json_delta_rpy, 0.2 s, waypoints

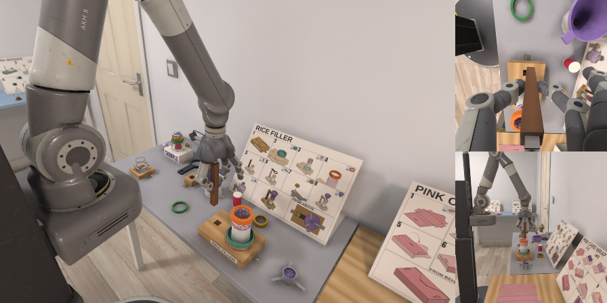R 389 -128 179, 0 1 -100, 99 -14 0, 14, tips 0 -20 175, 30 94 176, 0 17 177, -30 95 176. Camera -120 -501 654, 73 47 -49, 56 -83 3

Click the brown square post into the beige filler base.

{"arm": {"position": {"x": -15.3, "y": -23.8, "z": -25.4}, "rotation": {"roll": -0.4, "pitch": 0.2, "yaw": -0.1}, "grip": 0.00, "thumb": {"thumb_x": 0.0, "thumb_y": 10.9, "thumb_z": -4.6}, "index": {"index_x": 0.0, "index_y": 0.1, "index_z": -0.1}, "middle": {"middle_x": 0.0, "middle_y": -17.4, "middle_z": -7.7}, "ring": {"ring_x": 0.0, "ring_y": -0.1, "ring_z": 0.1}}}
